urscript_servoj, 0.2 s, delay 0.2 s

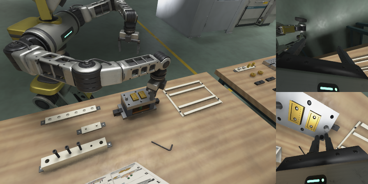R joints 95 21 -98 63 -83 86 63, 562 -133 108, 0 0 -100, 36 93 0, 19. L joints 104 54 -96 118 100 -91 -28, 381 200 157, 0 0 -100, 100 -3 0, 106. Torso joints 409. Base. Camera 509 -646 627, -3 71 -70, 99 12 8
servoj([1.6540, 0.3613, -1.7156, 1.0964, -1.4471, 1.5062, 1.0911]) # right
rq_move(211) # right
servoj([1.8189, 0.9353, -1.6762, 2.0635, 1.7411, -1.5865, -0.4811]) # left
rq_move(9) # left
set_torso([0.409])
set_base([0.000, 0.000, 0.0000])

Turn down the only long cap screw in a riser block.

servoj([1.6358, 0.3641, -1.6808, 1.0987, -1.4777, 1.5246, 0.1087]) # right
set_base([0.000, 0.000, 0.0002])
